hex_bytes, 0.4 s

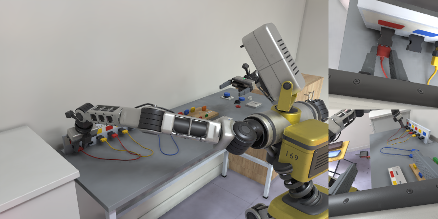R 335 397 1277, -78 18 -59, -61 -7 79, 110. L -358 562 991, -31 90 32, 72 0 69, 25. Base. Camera 1405, 0 37 93, 100 0 0

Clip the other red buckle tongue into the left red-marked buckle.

8008008008008008000008427FE82780981F801E47800800800
